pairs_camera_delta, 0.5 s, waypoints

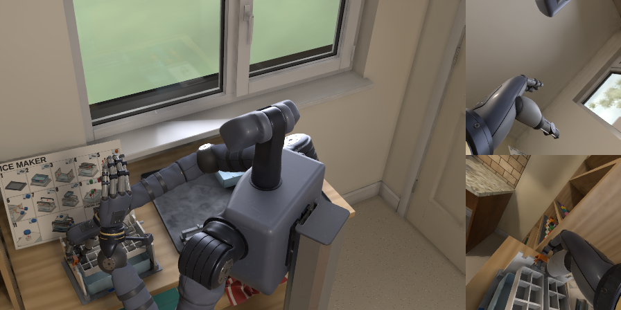R -483 320 1759, -32 83 45, -83 -2 -56, 1, tips 14 36 124, 16 59 125, 7 45 63, -10 43 56, -22 42 51. L -300 37 1418, -35 -88 32, -52 46 72, 96, tips 15 12 123, 21 -106 124, 4 -106 125, -13 -107 122, -28 -104 102. Base. Camera 1532, 3 -77 -64

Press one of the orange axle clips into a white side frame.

R: position x=-5 y=+4 z=-1 rotation rx=+7.5 ry=+7.9 rz=-9.1 grip=-1 thumb thumb_x=+3 thumb_y=+15 thumb_z=-5 index index_x=+2 index_y=-14 index_z=-5 ring ring_x=+0 ring_y=+0 ring_z=+0 little little_x=+0 little_y=+0 little_z=+0 | L: position x=-1 y=+1 z=+0 rotation rx=+0.0 ry=+0.2 rz=+0.1 | base forward=+1 left=+0 turn_left=+0.0
